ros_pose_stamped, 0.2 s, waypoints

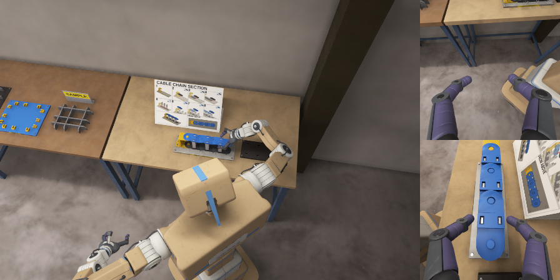R 450 -379 117, 47 45 -76, 69 -72 1, 60, tips 0 -38 145, 0 39 146. L 280 362 190, 48 -49 -72, -72 -70 0, 68, tips 0 43 146, 0 -42 147. Base. Camera -351 228 1895, 41 -27 -87, -57 -82 -1
right_pose: {position: {x: 0.4499, y: -0.3787, z: 0.1173}, orientation: {x: -0.868, y: -0.352, z: -0.325, w: 0.128}}
right_gripper: {position: 0.0601}
right_thumb: {thumb_x: 0.0000, thumb_y: -0.0379, thumb_z: 0.1453}
right_index: {index_x: 0.0000, index_y: 0.0389, index_z: 0.1462}
left_pose: {position: {x: 0.2798, y: 0.3622, z: 0.1900}, orientation: {x: 0.856, y: -0.360, z: 0.342, w: 0.145}}
left_gripper: {position: 0.0684}
left_thumb: {thumb_x: 0.0000, thumb_y: 0.0426, thumb_z: 0.1463}
left_index: {index_x: 0.0000, index_y: -0.0425, index_z: 0.1465}
base: {forward: 0.0000, left: 0.0000, turn_left: 0.000}

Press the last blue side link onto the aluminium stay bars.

right_pose: {position: {x: 0.4485, y: -0.3799, z: 0.1240}, orientation: {x: -0.868, y: -0.352, z: -0.325, w: 0.128}}
right_gripper: {position: 0.0737}
right_thumb: {thumb_x: 0.0000, thumb_y: -0.0480, thumb_z: 0.1458}
right_index: {index_x: 0.0000, index_y: 0.0482, index_z: 0.1467}
left_pose: {position: {x: 0.2798, y: 0.3619, z: 0.1899}, orientation: {x: 0.856, y: -0.360, z: 0.342, w: 0.146}}
left_gripper: {position: 0.0689}
left_thumb: {thumb_x: 0.0000, thumb_y: 0.0432, thumb_z: 0.1460}
left_index: {index_x: 0.0000, index_y: -0.0428, index_z: 0.1465}
